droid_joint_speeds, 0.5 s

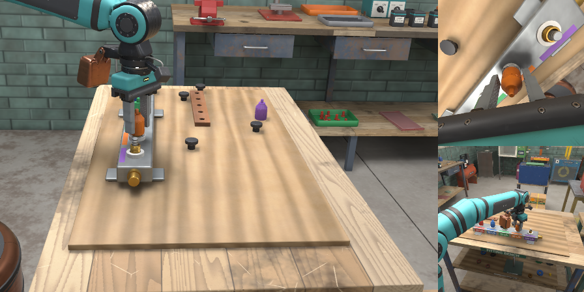R joints 18 5 96 0 79 -165, 672 -200 92, 0 1 -100, -55 -84 -1, 41. Camera 788 -1309 525, 5 92 -40, 100 -4 5

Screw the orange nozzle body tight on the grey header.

[0.00, 0.00, 0.00, -0.01, -0.01, 0.23, 0.76]
